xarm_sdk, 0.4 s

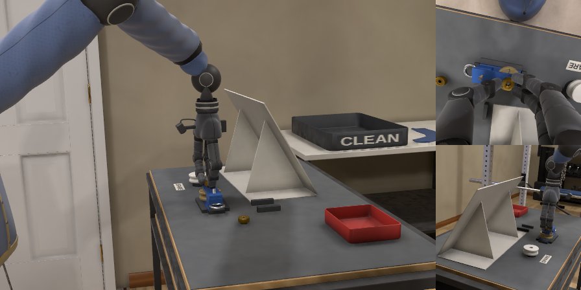R 700 117 86, -1 -1 -100, -30 95 0, 17, tips 0 -24 176, 15 15 178, -15 16 178. Camera 721 -1333 464, 0 98 -20, 100 -1 -3
arm.set_servo_cartesian([699.7, 116.7, 86.4, -179.8, -0.4, -162.4])
arm.set_gripper_position(94)
arm.move_thumb(0.0, -23.7, 176.2)
arm.move_index(15.2, 15.3, 177.9)
arm.move_middle(-15.2, 16.2, 178.0)

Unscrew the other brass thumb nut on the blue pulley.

arm.set_servo_cartesian([700.4, 117.0, 86.4, -180.2, -0.4, -115.5])
arm.set_gripper_position(12)
arm.move_thumb(0.0, -16.7, 174.2)
arm.move_index(15.2, 9.2, 175.6)
arm.move_middle(-15.2, 9.7, 176.0)
